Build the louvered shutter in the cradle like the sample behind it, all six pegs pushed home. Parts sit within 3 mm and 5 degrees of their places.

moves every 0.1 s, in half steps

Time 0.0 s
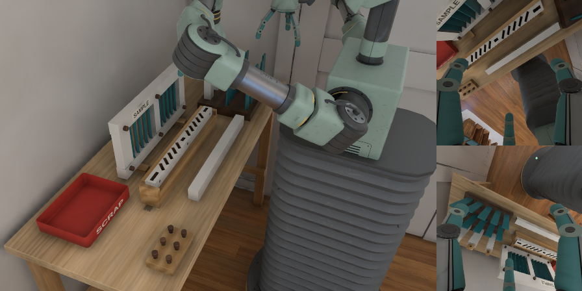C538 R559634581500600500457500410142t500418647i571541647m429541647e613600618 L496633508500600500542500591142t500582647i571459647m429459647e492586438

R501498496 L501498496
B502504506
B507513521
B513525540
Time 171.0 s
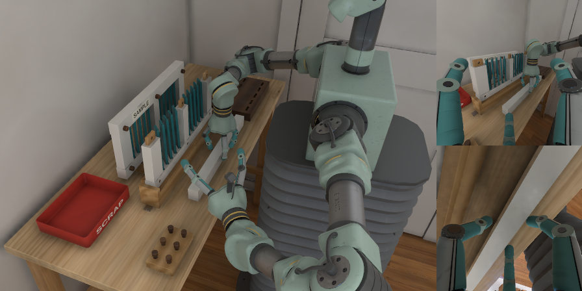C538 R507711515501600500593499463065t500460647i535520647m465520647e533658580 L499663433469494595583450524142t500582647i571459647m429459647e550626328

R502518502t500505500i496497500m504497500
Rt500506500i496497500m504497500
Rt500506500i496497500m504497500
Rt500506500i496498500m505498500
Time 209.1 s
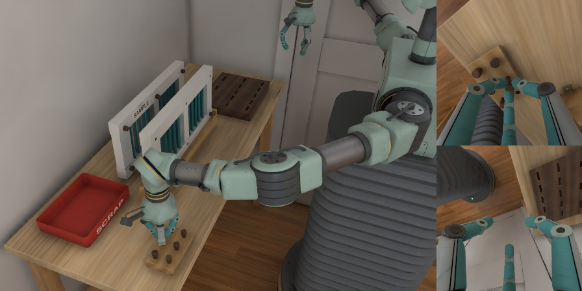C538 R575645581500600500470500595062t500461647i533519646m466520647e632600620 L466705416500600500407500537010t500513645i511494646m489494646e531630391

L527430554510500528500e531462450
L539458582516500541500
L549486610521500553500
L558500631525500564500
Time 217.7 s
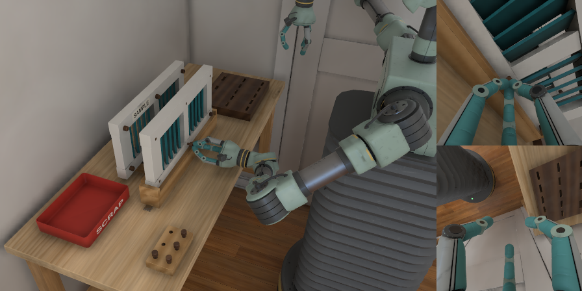C538 R575645581500600500470500595062t500461647i533519646m466520647e632600620 L486703509407499537501400500000t500507647i507496647m494496648e535678421

L483496506
L488496502
hold
hold
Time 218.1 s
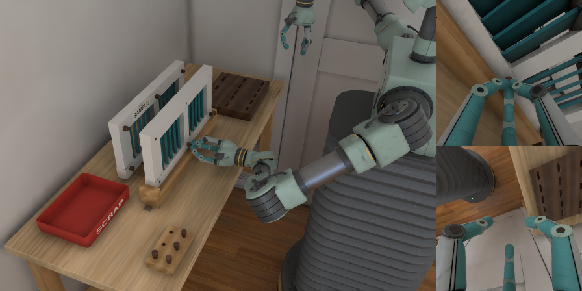C538 R575645581500600500470500595062t500461647i533519646m466520647e632600620 L485702510407500537500400500000t500507647i507496647m495496647e535678422

Lm506504496
Lt500495497
hold
L496496499t500496497i495503497m506503497
L500496498
L507496497m505503497
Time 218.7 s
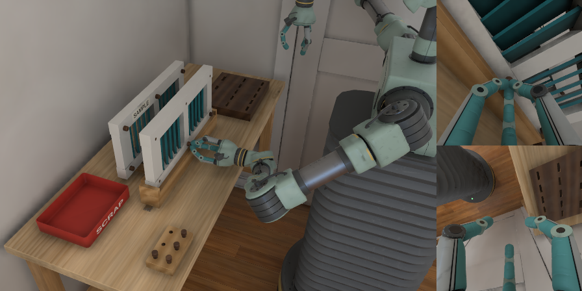C538 R575645581500600500470500595062t500461647i533519646m466520647e632600620 L485703510407500537500400500000t500507647i507496647m495496647e535677422

L513496492e498500500
L531494480t500496498
L553490465499500496500
L548484432494500483500t500497499i496503498m505502498
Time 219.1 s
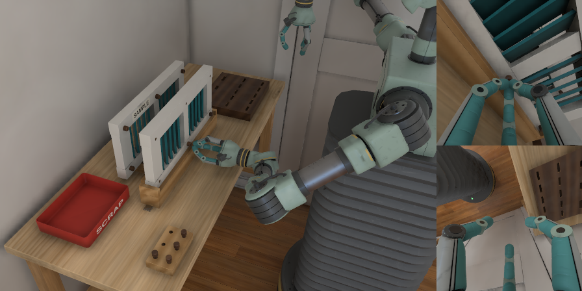C538 R575645581500600500470500595062t500461647i533519646m466520647e632600620 L488702508407500537500400500000t500507647i507496647m494496647e535678420

L523480394487500466500t500500499i498502499m502500499
L487476361479498449500t500505500i502499500m496497500e489396363
L462474341474500438500t500504500i501500500m497498500e491358349
L453476334473500432500t500506500i504497500m494496500e501338351
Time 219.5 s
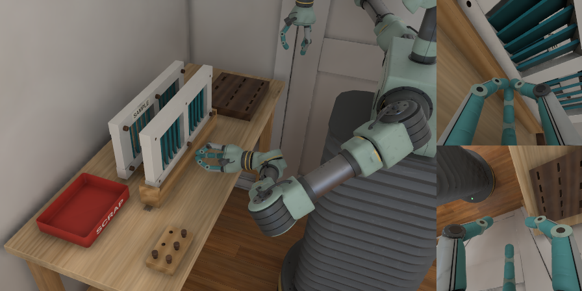C538 R575645581500600500470500595062t500461647i533519646m466520647e632600620 L489700491410523536479403509004t500511647i508496647m492494647e535667402

L449476331472500429500t500502500i501499500m498499500
L447476331472498427500t500504500i504497500m496498500
L447474331472498427500t500501500i502499500m499500500
L447474333474498428500t500503500i504498500m496499500
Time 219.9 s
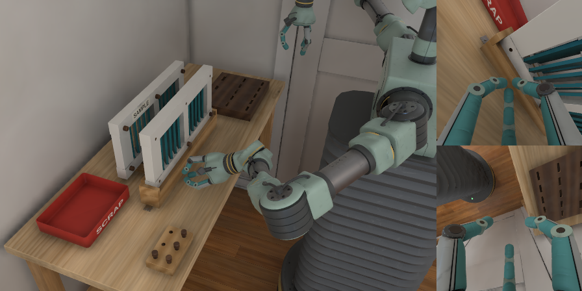C538 R575645581500600500470500595062t500461647i533519646m466520647e632600620 L482699468422555530450416522011t500514647i511494647m489492647e538644382

L446474337476498430500i503498500
L446474341476500430500t500504500i504498500m496498500
L446476341476500430500t500502500m498499500
L447476343476500430500t500503500i503498500m498499500
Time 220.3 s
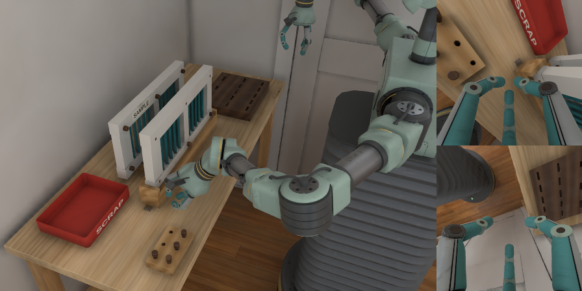C538 R575645581500600500470500595062t500461647i533519646m466520647e632600620 L472697440450585518421447531020t500518647i515492647m485491647e543631374

L449478349477500432500
L453482360479502434500t500503500i502498500m497499500
L459492375482502443500
L463504390483502449500t500501500
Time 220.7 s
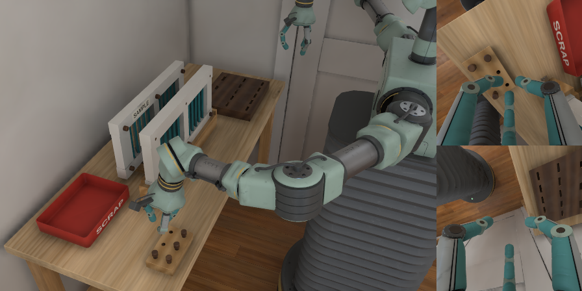C538 R575645581500600500470500595062t500461647i533519646m466520647e632600620 L465695417482598507409480536025t500521647i517490647m482490647e538627380

L474520415485500462500
L484540443490500474500
L494544471
L500534486e482516530
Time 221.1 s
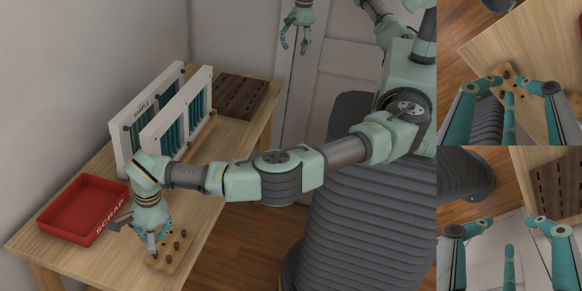C538 R575645581500600500470500595062t500461647i533519646m466520647e632600620 L462700406499600501407499537026t500521647i518489647m482490647e531630391

hold
hold
hold
hold
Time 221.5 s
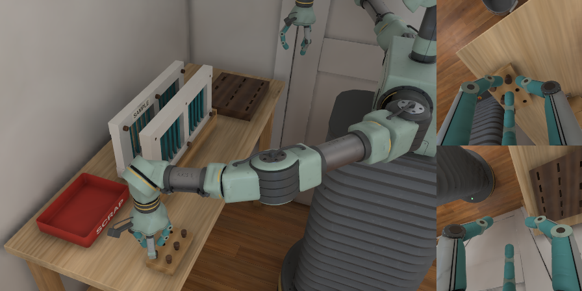C538 R575644581500600500470500595062t500461647i533519646m466520647e632599620 L462702405499600500407499537026t500521647i518489647m482490647e531630392

hold
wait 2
L506496503
hold
hold
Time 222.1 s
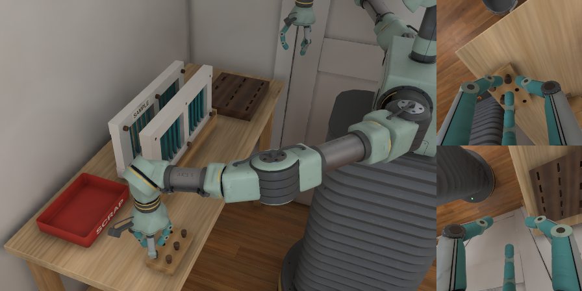C538 R575645581500600500470500595062t500461647i533519646m466520647e632599620 L462702406499600500407499537026t500521647i518489647m482490647e531630392

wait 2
L504508501
L504520501
L506532499
L506534499t500496500i496502500m505502500
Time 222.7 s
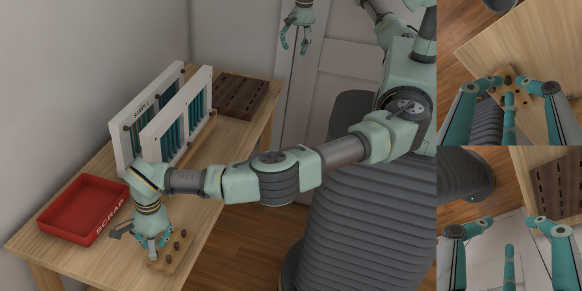C538 R575645581500600500470500595062t500461647i533519646m466520647e632599620 L462705406499600500407499537026t500521647i518489647m482490647e531631392

L506524499t500495500i496503500m506503500
Lt500495500i496503500
Lt500495500i496503500m506503499
Lt500495500i495503500m506503499
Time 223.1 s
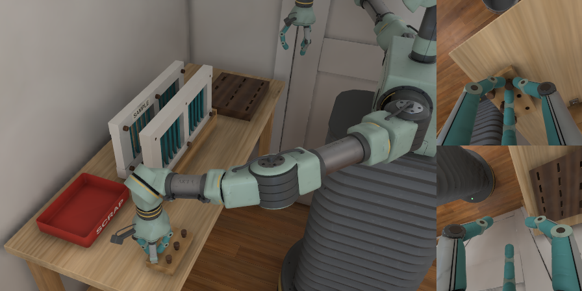C538 R575645581500600500470500595062t500461647i533519646m466520647e632599620 L462708406499600500407499537015t500515647i514492647m487493647e531633392

Lt500499500i498501500m501501500
Lt500492495i489506493m511507493
Lt500483490i479512485m521513485
Lt500477486i472516478m529516477
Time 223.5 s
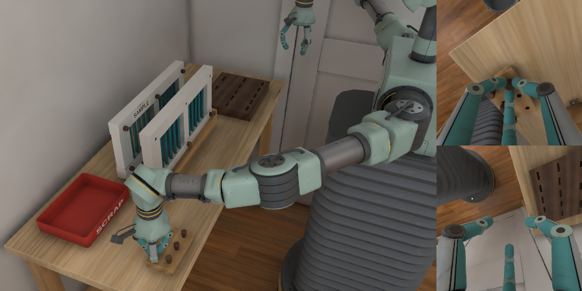C538 R575645581500600500470500595062t500461647i533519646m466520647e632599620 L462708406499600500407499537011t500514646i512493646m489494647e531633392

Lm528515479
L504494503i474516480m527515479
L504476501t500479487
L504454503
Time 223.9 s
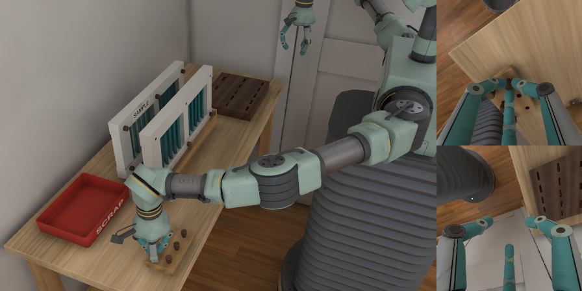C538 R575645581500600500470500595062t500461647i533519646m466520647e632599620 L462708406499600500407499537009t500513646i511493646m490494646e531633392

L505428507501500504500
L510416516504500513500
L516432533510500528500
L525458550516500543500
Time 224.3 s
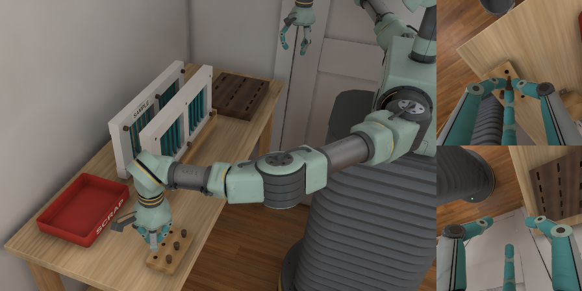C538 R575645581500600500470500595062t500461647i533519646m466520647e632599620 L463699407496600501407496537009t500513646i511493646m490494646e534628386

L531484565522500556500
L537496580527500566500
L538504586528500571500
L540504588530502571500
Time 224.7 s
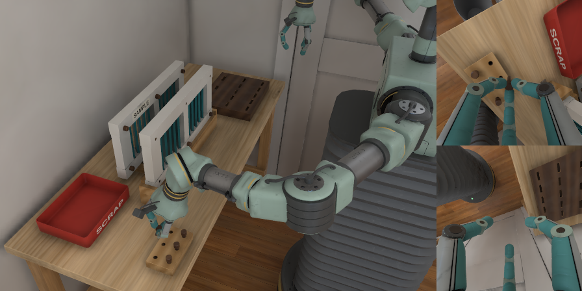C538 R575644581500600500470500595062t500461647i533519646m466520647e632599620 L466696417464593512414463534009t500513646i511493646m490494646e545629372

L540506588529502567500
L539506584529504565500
L535506582528504562500e529552480
L533506577526504560500e522566489
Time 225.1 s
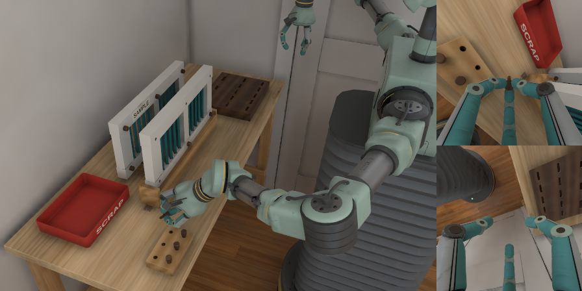C538 R575645581500600500470500595062t500461647i533519646m466520647e632599620 L470697429439576522429435528009t500513646i511493646m490494646e553634365

L533506577526502560500e514580500
L532506575526502562500i474517479m527514479e509588509
L531508579527500566500
L532510585529502569500
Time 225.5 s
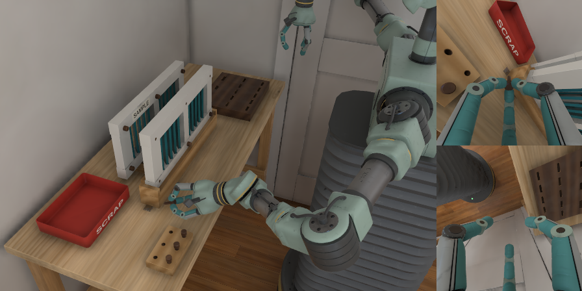C538 R575645581500600500470500595062t500461647i533519646m466520647e632600620 L474699441418547532456412518009t500513646i511493646m490494646e555646365

L525512592530502573500
L517516597530502573500
L496518586526500560500
L474520569516500541500
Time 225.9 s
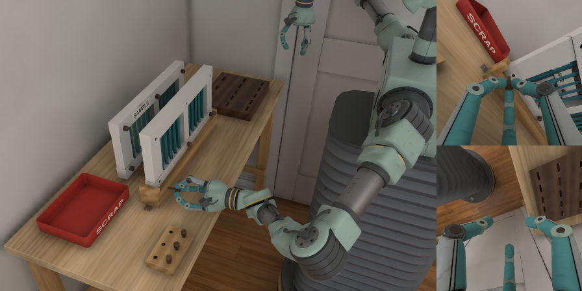C538 R575645581500600500470500595062t500461647i533519646m466520647e632600620 L476700455407511536490401504009t500513646i511493646m490494646e553665374

L470512544
L477506523
hold
L498498502
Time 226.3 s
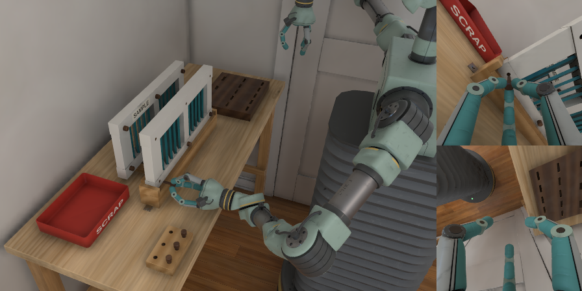C538 R575645581500600500470500595062t500461647i533519646m466520647e632600620 L472702461407501536499400500009t500513646i511493646m490494646e552672380

hold
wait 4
L500498498
hold
hold
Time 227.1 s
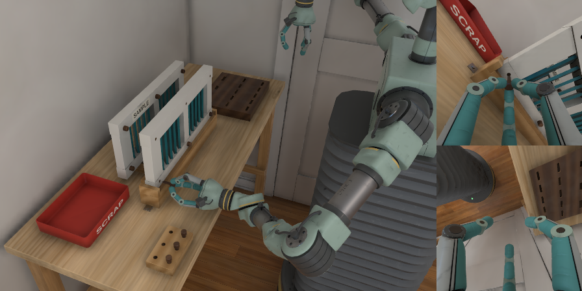C538 R575645581500600500470500595062t500461647i533519646m466520647e632600620 L472702461407501536499400500009t500513646i511493646m490494646e552672380

hold
hold
L500498500502500502500
L497498504
L493500505503500505500
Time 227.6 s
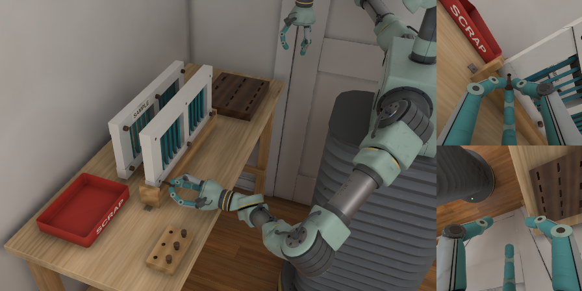C538 R575645581500600500470500595062t500461647i533519646m466520647e632600620 L471702461407500536500400500009t500513646i511493646m490494646e552672381

L491498507
L487498506501498504500
L487498506
L487498506
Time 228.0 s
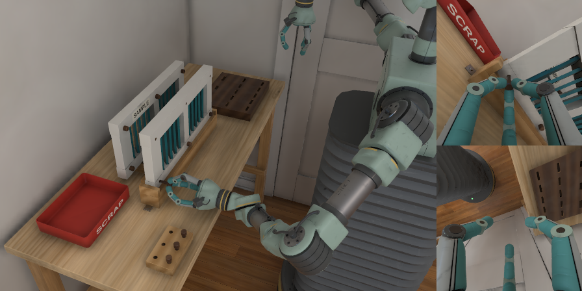C538 R575645581500600500470500595062t500461647i533519646m466520647e632600620 L469703462407498536502400499009t500513646i511493646m490494646e551674382

L487498506500500502500
L487496506i474518479m526515480
L487496506
L487496506
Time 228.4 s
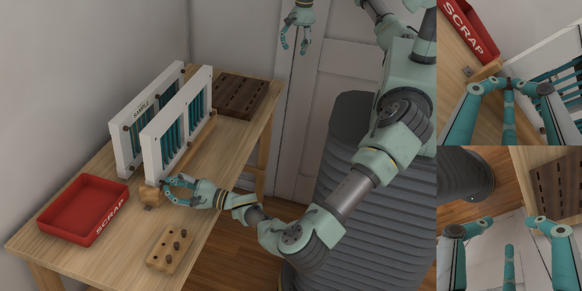C538 R575645581500600500470500595062t500461647i533519646m466520647e632600620 L467703463407497536502400499009t500513646i511493646m490494646e550674384

L487498506
L487498504
hold
L496496501
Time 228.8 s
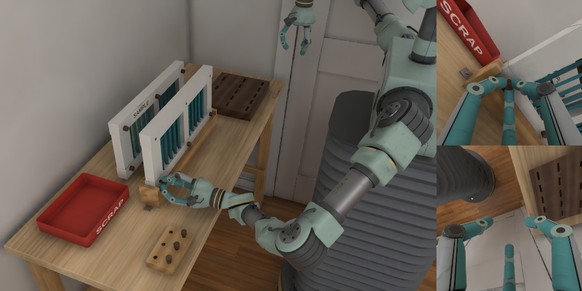C538 R575645581500600500470500595062t500461647i533519646m466520647e632600620 L465703464407497536503400499009t500513646i511494646m490494646e549675385

hold
hold
hold
Lt500487493i483512488m517509489
Lt500498499i497502499m503502499
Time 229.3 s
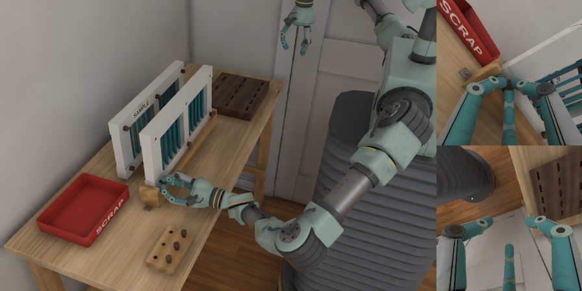C538 R575645581500600500470500595062t500461647i533519646m466520647e632600620 L465703464407497536502400499010t500513646i512493646m490494646e549674385

Lt500501500i501499500m499500500
Lt500502500i502499500m498499500
Lt500503499i503498499m497498499
Lt500504500i504498500m495497500
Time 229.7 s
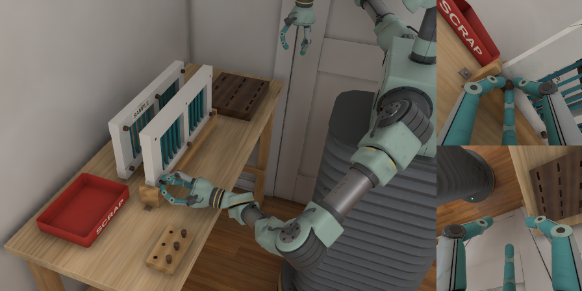C538 R575645581500600500470500595062t500461647i533519646m466520647e632600620 L465702464407497536502400499016t500517646i514492646m487493646e549674385

Lt500504500i504497500m495497500
Li504497501
Li504497501m496497501
Lm496497501
L502500500t500500501i503497502m496497502
L504500499m497496502
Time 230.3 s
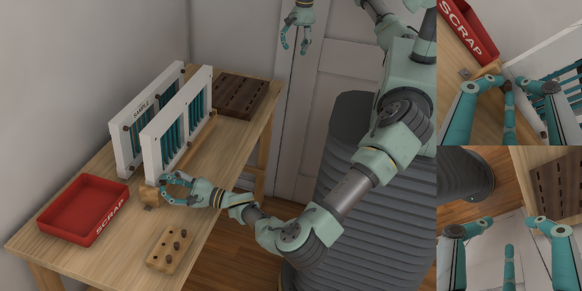C538 R575645581500600500470500595062t500461647i533519646m466520647e632600620 L465702464407497536503400499024t500520646i518491646m483491646e549674385

L507500497i503497502
L511500495500500498500i502497501
L517500492i502497501m498496501
L524500489499502496500
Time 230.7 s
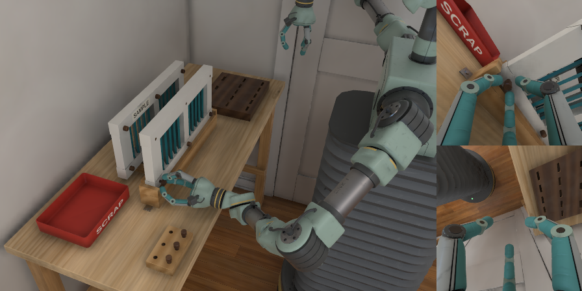C538 R575645581500600500470500595062t500461647i533519646m466520647e632600620 L466702463407498536502400499027t500520647i519490647m481490647e549674385

L526500490499502496500i500497500
L521498491499502496500i499499500m500498500
Li498502499m502502499
hold
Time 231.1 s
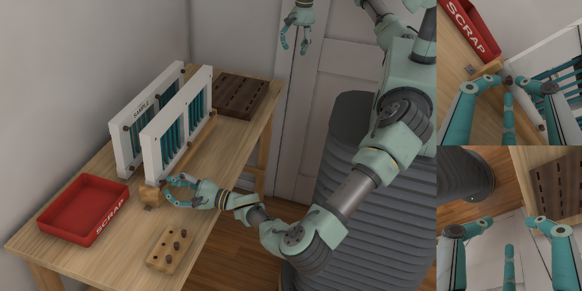C538 R575645581500600500470500595062t500461647i533519646m466520647e632600620 L469703462407500537500400500028t500520647i519488647m481487647e551673382

Lt500494499i495504499m505504499
Lt500494500m504503500
Lt500495500i496503500m504503500
Lt500495500i496503500m504503500
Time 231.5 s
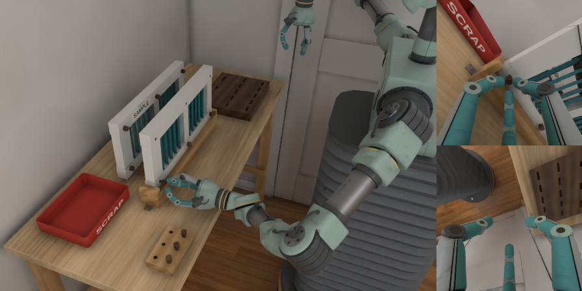C538 R575645581500600500470500595062t500461647i533519646m466520647e632600620 L469703462407500537500400500017t500515647i515491646m485491647e551673382

Lt500495500i496502500m504503500
Lt500495500i496502500m504503500
Lt500495500i496502500m505502500
Lt500495500i496503500m505502500
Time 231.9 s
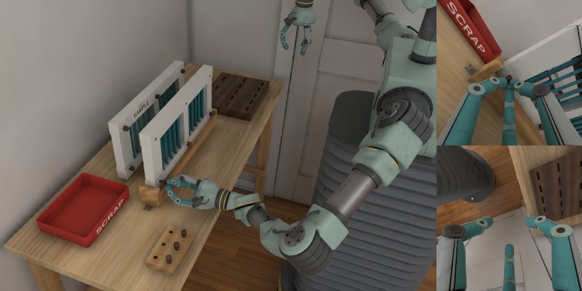C538 R575645581500600500470500595062t500461647i533519646m466520647e632600620 L469703462407500537500400500006t500509647i510494647m490494647e551673382

Lt500495500i495503500m505503500
Lt500497500i495503500m505503500
L500496500t500498499i498501499m502502499
L493496503t500494497i494504496m506504496
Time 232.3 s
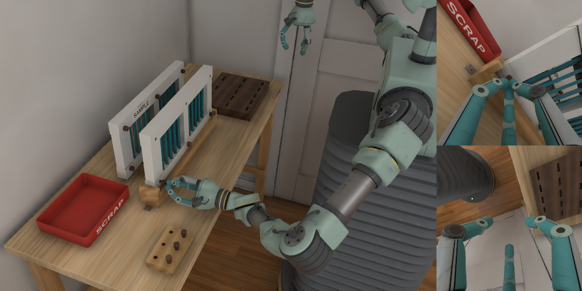C538 R575645581500600500470500595062t500461647i533519646m466520647e632600620 L469703462407500537500400500000t500507648i508495648m493495648e551673382

L487496506i494504496m506504496
L481498507
L481498507m506504497
hold
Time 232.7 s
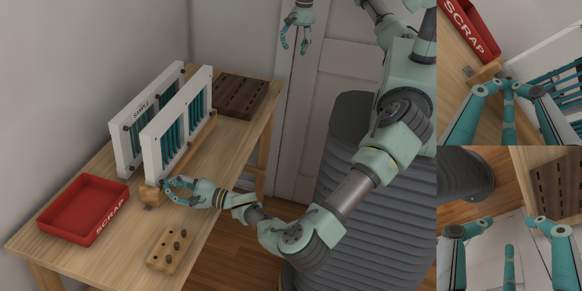C538 R575645581500600500470500595062t500461647i533519646m466520647e632600620 L466703463407500537500400500000t500506647i507496647m493495647e550673383

hold
Lt500492496i492505496m508505495
Lm509506495
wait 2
L500496500
